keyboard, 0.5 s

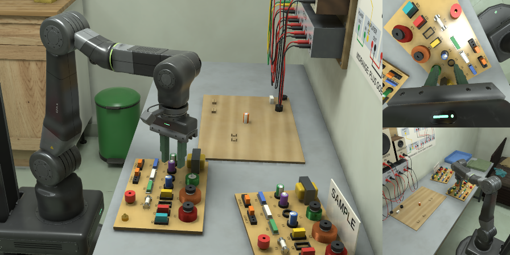R -39 653 1094, -1 100 -2, -81 0 58, 38. Base. Camera 735, 0 46 89, 100 -1 0

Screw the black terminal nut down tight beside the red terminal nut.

> d50 r6 w92 k10 q25 j4
